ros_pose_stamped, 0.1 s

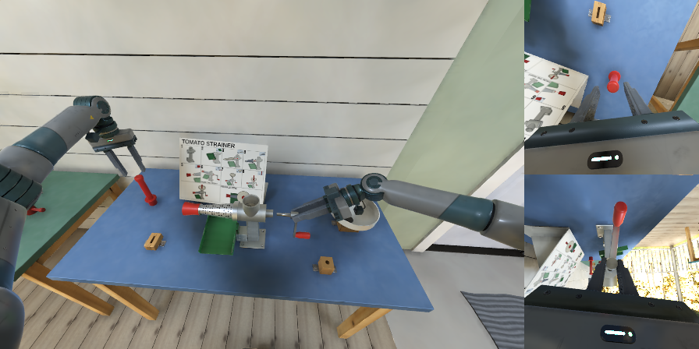R 549 -75 169, -10 86 -50, -98 -1 18, 25. L 683 585 214, -1 -7 -100, -41 91 -6, 58. Base. Camera 142 8 690, 76 7 -65, 9 -100 0
right_pose: {position: {x: 0.5488, y: -0.0750, z: 0.1694}, orientation: {x: -0.583, y: 0.639, z: 0.406, w: 0.295}}
right_gripper: {position: 0.0249}
left_pose: {position: {x: 0.6831, y: 0.5849, z: 0.2138}, orientation: {x: 0.210, y: -0.977, z: 0.032, w: 0.010}}
left_gripper: {position: 0.0575}
base: {forward: 0.0000, left: 0.0000, turn_left: 0.000}

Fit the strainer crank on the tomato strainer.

right_pose: {position: {x: 0.5476, y: -0.0738, z: 0.1698}, orientation: {x: -0.582, y: 0.639, z: 0.407, w: 0.295}}
right_gripper: {position: 0.0096}
left_pose: {position: {x: 0.6878, y: 0.5914, z: 0.2145}, orientation: {x: 0.206, y: -0.979, z: 0.002, w: 0.003}}
